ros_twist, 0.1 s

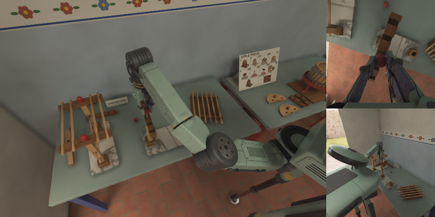R 723 295 1082, 0 0 -100, 0 -100 0, 24. Base. Camera 349 509 1590, 49 -41 -76, -64 -77 0

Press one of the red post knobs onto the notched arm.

twist: {linear: {x: 0.000, y: -0.001, z: -0.024}, angular: {x: 0.00, y: 0.00, z: 0.00}}
gripper: {position: 0.015}
cmd_vel: {linear: {x: 0.000, y: 0.000}, angular: {z: 0.00}}
